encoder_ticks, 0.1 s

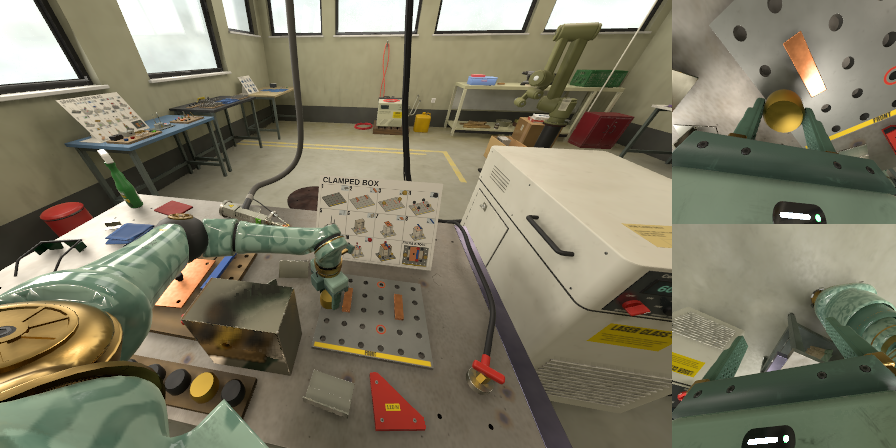R joints 49 120 -53 129 -101 84 -75, 267 -480 252, -1 0 -100, -91 42 1, 110. L joints 67 52 -81 100 -140 94 0, 464 276 52, 0 0 -100, -36 -93 0, 52. Torso joints 307. Base. Head 33 37. Camera 151 48 606, 67 44 -60, 55 -84 0
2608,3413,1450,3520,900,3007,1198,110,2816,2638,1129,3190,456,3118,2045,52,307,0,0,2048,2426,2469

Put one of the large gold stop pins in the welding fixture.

2609,3414,1449,3520,900,3007,1198,110,2813,2633,1128,3181,456,3113,2043,41,307,0,0,2048,2426,2469
